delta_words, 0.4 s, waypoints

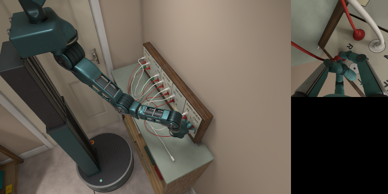R 236 881 493, 68 63 37, 55 -78 30, 19, tips 0 29 104, 9 5 150, -12 7 151. Base. Camera 1864, -2 77 64, 100 2 0

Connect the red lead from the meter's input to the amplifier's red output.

R right 2 down 1 away 1 open 16t500500502i513507498m490506498 B500500500
